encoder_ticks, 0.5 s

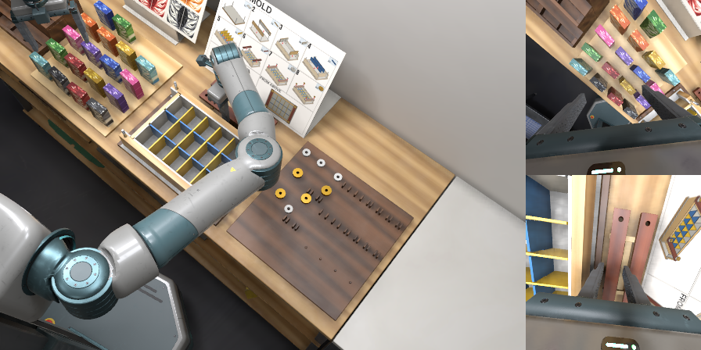R joints 80 24 -92 71 -97 81 -30, 720 -160 36, 0 0 -100, 98 -21 0, 43. L joints 91 51 -82 103 -87 98 -87, 599 307 222, 0 0 -100, 64 -76 0, 128. Torso joints 760. Camera 45 -619 1379, 36 19 -91, 47 -88 0
2959,2322,997,2859,947,2969,1707,43,3084,2627,1112,3222,1055,3164,1054,128,760

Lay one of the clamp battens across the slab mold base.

2949,2318,994,2850,940,2957,1703,43,3084,2627,1112,3220,1055,3164,1053,128,760
